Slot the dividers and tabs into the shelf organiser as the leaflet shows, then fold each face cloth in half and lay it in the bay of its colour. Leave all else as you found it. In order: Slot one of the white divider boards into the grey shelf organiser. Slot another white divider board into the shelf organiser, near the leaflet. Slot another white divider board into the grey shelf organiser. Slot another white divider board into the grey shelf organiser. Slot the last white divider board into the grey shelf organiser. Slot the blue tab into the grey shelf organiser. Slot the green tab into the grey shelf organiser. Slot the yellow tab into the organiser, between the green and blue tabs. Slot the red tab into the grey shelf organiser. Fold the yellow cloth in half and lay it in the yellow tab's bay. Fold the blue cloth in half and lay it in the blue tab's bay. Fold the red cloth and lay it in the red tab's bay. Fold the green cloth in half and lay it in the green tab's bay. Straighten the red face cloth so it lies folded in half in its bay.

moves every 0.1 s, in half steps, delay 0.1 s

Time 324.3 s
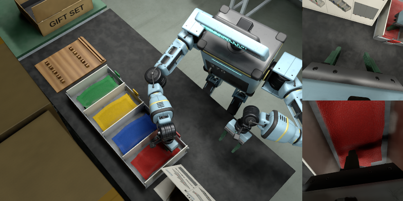C561 R519867382503600494435507576000e507815462 L591829371469591474435500576070e680792362

R502484501500500500514
R505486504501504498508
R505492509501506498509
R506496512502508497500
R507498511502508497512
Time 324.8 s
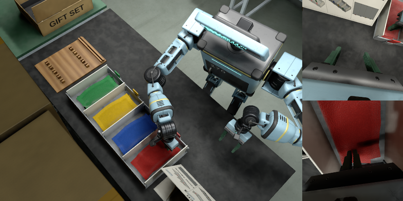C561 R520864384504600494438507578012e506815463 L591829371469591474435500576070e680792362

R507500511502508497500
R509500512502508497506
R509498512502510497500
R509498512502510497506
R507500511502508497500
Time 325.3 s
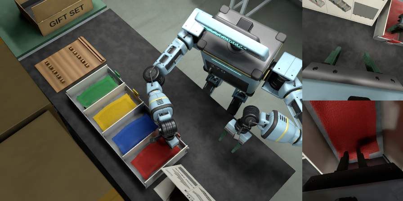C561 R522864387506600496445507583030e505816464 L591829371469591474435500576070e680792362

R509500512501508498507
R507500513501508498500
R507498513502508497506
R509498512502508497500
R510500510502508497505
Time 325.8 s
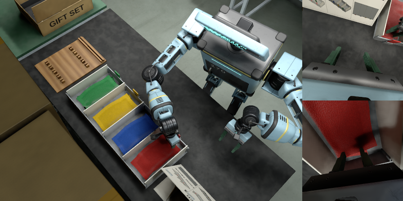C561 R525864390509600497452507587044e503818466 L591829371469591474435500576070e680792362

R507502511502508497500
R505504509502508497500
R503510505
R502516501
R500516500
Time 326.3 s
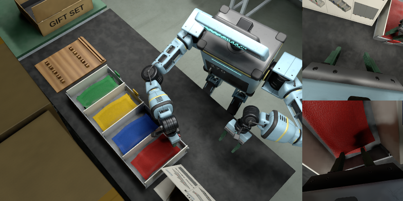C561 R526865393511599498457506590049e503820467 L591829371469591474435500576070e680792362

R500512500
R500506500
hold
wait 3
R502502501
R505506504
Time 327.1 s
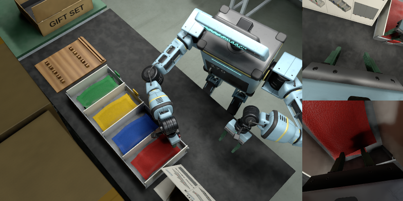C561 R526867393510599498457506590049e503820468 L591829371469591474435500576070e680792362

R503508505
R502508504
hold
hold
R502504501
hold
R500506500
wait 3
